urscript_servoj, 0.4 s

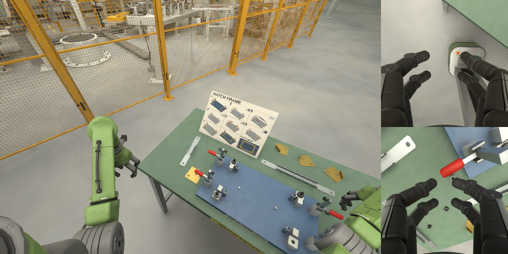R joints 57 21 32 57 125 143 36, 363 -629 1004, 1 1 -100, 86 51 1, 22, tips 19 -19 147, 18 19 146, -18 18 146, -18 -19 146. L joints 16 -31 95 53 69 -158 143, 436 297 1081, 0 0 -100, 0 -100 0, 46, tips 18 31 147, 18 -31 147, -18 -31 147, -18 31 147. Torso joints 828. Base. Camera 115 3 1678, 71 5 -70, 6 -100 0
servoj([0.9979, 0.3598, 0.5666, 1.0008, 2.1743, 2.4928, 0.6295]) # right
rq_move(210) # right
set_thumb([0.019, -0.019, 0.147]) # right
set_index([0.018, 0.019, 0.146]) # right
set_middle([-0.018, 0.018, 0.146]) # right
set_ring([-0.018, -0.019, 0.146]) # right
servoj([0.2766, -0.5480, 1.6643, 0.9182, 1.2068, -2.7641, 2.5004]) # left
rq_move(162) # left
set_thumb([0.018, 0.031, 0.147]) # left
set_index([0.018, -0.031, 0.147]) # left
set_middle([-0.018, -0.031, 0.147]) # left
set_ring([-0.018, 0.031, 0.147]) # left
set_torso([0.828])
set_base([0.000, 0.000, 0.0000])

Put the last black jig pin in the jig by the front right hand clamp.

servoj([1.2308, 0.2927, 0.6233, 1.0089, 2.1725, 2.4913, 0.4045]) # right
set_thumb([0.019, -0.019, 0.146]) # right
set_ring([-0.018, -0.018, 0.146]) # right
servoj([0.2767, -0.5448, 1.6619, 0.9171, 1.2058, -2.7638, 2.4996]) # left
rq_move(161) # left
set_base([0.000, 0.000, 0.0001])
